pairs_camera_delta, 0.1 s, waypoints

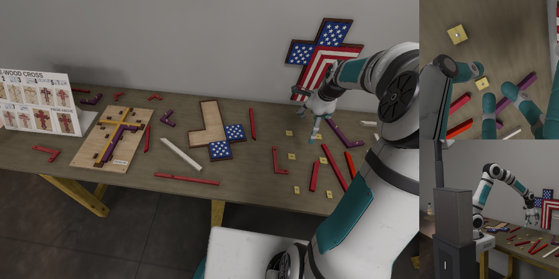R 398 -98 806, 9 34 94, 99 -17 -4, 31, tips 0 -24 147, 112 -36 130, 14 19 147, -14 19 146, -113 -37 129. Base. Camera 705, 0 -61 -80

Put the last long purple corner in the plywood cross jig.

position x=+84 y=+2 z=+1 rotation rx=-10.7 ry=-2.7 rz=-0.4 grip=+1 thumb thumb_x=+0 thumb_y=-1 thumb_z=+1 index index_x=+2 index_y=+0 index_z=-1 middle middle_x=+1 middle_y=+0 middle_z=+0 ring ring_x=+0 ring_y=-1 ring_z=+0 little little_x=+0 little_y=+0 little_z=+0 | base forward=+0 left=+0 turn_left=+0.0
